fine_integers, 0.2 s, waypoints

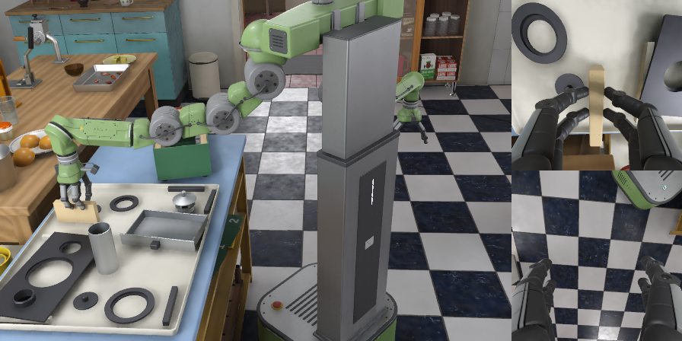R 65 -596 725, 0 0 -100, 69 72 0, 126, tips 18 -74 147, 18 74 147, -18 74 147, -18 -74 147. L 466 668 857, 0 0 -100, -60 80 0, 20, tips 19 17 147, 18 -19 146, -18 -18 147, -18 17 147. Base. Camera -992 1240 1756, 64 -59 -49, -70 -72 -5
6463,-59604,72497,-11710,-29123,-32,12610,1844,-7385,14667,1842,7367,14672,-1842,7367,14672,-1842,-7368,14672,46565,66792,85721,-9915,29786,2,1964,1863,1703,14668,1842,-1861,14645,-1842,-1816,14659,-1842,1736,14698,0,0,0

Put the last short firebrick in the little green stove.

6472,-59586,72514,-11707,-29118,-56,12610,1844,-7381,14669,1842,7362,14675,-1842,7362,14675,-1842,-7362,14675,46576,66786,85717,-9915,29787,1,145,1863,3,13868,1842,639,13445,-1842,684,13459,-1842,-764,13398,10,-13,-1
